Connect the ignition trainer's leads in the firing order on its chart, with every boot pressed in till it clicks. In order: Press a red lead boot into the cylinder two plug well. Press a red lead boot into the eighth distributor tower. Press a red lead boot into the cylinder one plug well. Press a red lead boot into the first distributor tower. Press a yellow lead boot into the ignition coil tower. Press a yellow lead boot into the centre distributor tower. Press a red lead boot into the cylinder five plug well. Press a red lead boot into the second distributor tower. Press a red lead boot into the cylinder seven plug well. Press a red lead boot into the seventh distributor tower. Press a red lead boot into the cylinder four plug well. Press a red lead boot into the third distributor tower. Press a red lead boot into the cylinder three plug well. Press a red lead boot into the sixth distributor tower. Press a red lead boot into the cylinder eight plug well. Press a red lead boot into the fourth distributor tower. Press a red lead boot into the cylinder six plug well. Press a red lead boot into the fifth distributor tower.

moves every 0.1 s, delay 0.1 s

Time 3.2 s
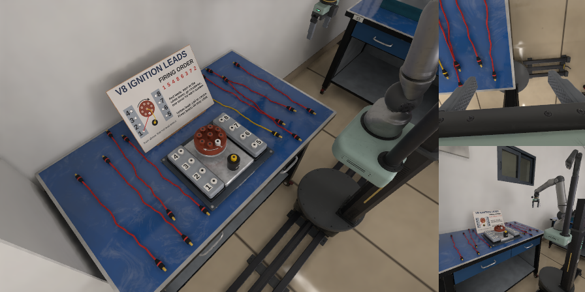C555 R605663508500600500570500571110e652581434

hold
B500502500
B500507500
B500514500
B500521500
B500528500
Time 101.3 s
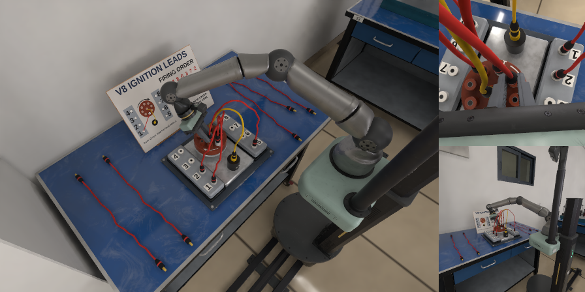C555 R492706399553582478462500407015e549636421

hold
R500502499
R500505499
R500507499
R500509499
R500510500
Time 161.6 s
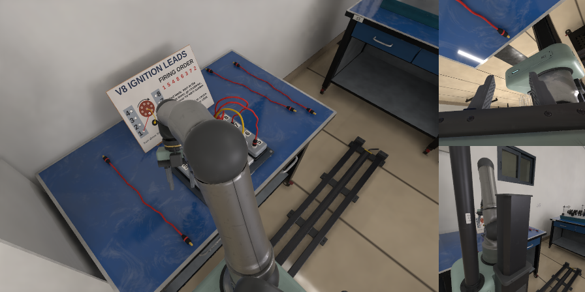C555 R473687336513579441599495515052e499586306

R497531481492482499500
R497531480492482498500
R497532481493483498500
R497533482493483497500
R497535482493483497500
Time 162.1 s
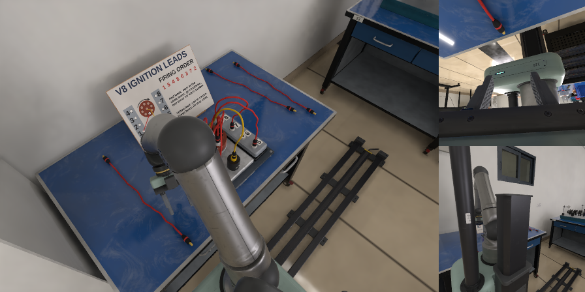C555 R472704326536569437588498547056e486595315

R496536483493484497500
R497537484494484496500
R497534487495487497500
R498528491497491498500
R500518496499496499500
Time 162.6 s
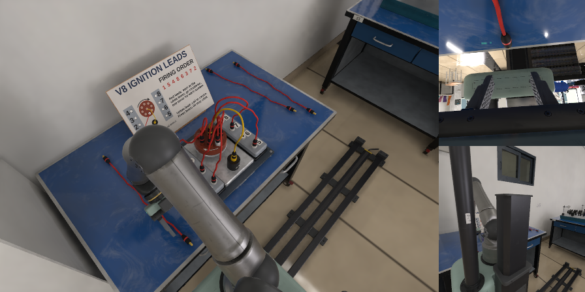C555 R470723316558558443570500571056e469610322

hold
hold
R500500500
R500500500500500500500
R502504498500499500470
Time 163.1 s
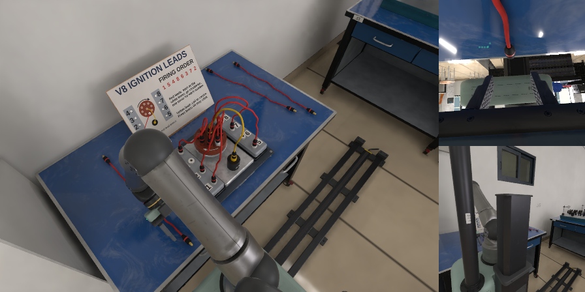C555 R470728315561557444568500574056e466613323

R507512493
R509520491
R508523493
R505521496
R502517498
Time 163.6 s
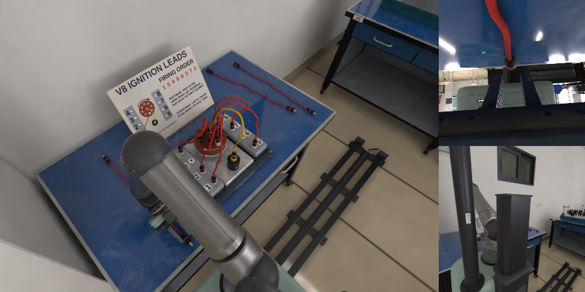C555 R473736312561557445567500574026e463618325

R500510499
R500504500
hold
hold
R500500500500500500474
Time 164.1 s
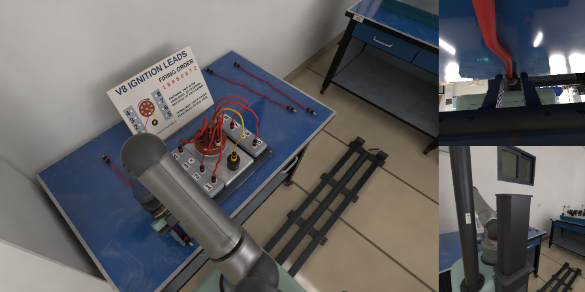C555 R474741312561557445567500574026e461621326

hold
hold
hold
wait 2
R495486498501502501500
R489473495503504503500
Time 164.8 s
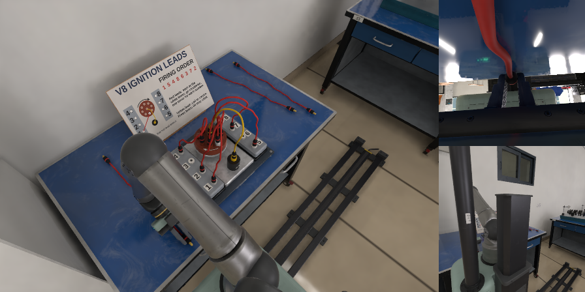C555 R474740312561557445567500574015e461621326

R480465490505506506500
R472463486507509507500
R467462484509511508500
R466464482510512508500
R465466481510513508500
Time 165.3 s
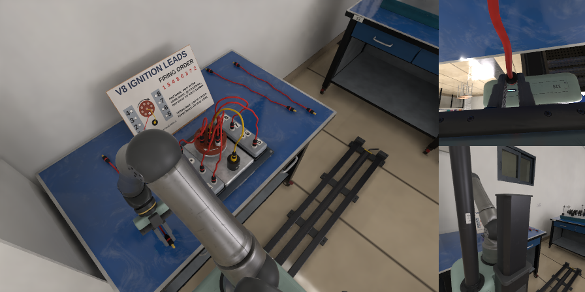C555 R460720305544571446578500563015e472603314

R465467481511513508500
R466467480512512508500
R468467479512512508500
R473468478512512507500
R481468479513511507500
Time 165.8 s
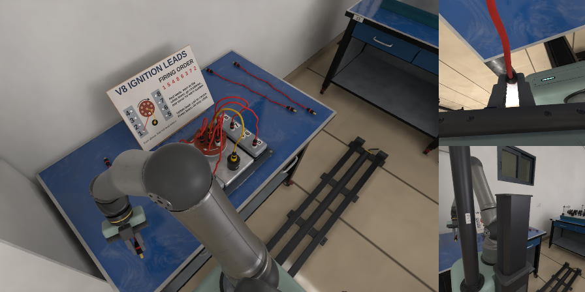C555 R442702294521587456590500543015e486588296

R499472490514510506500
R516477505514510506500
R525486523514510505500
R529493536515510503500
R528498543515511502500
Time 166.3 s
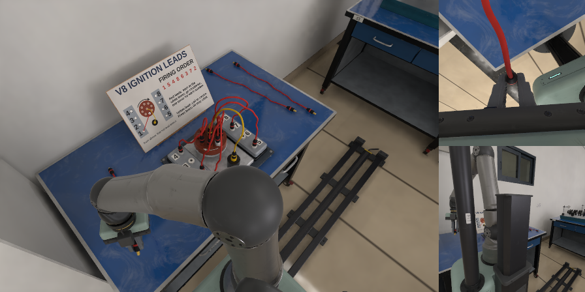C555 R446690297504598478597501524015e509579281

R527500546515511502500
R524502549515512502500
R522504550515512501500
R520505551515512500500
R519506551514512499500
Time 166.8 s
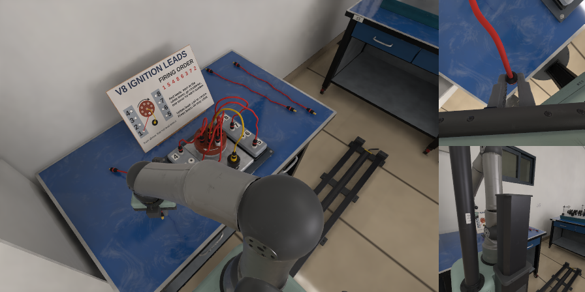C555 R460691322499600505600501502015e520578277

R517508551514513498500
R515509552514513498500
R513511552514513498500
R512512552514514497500
R510514551513514496500
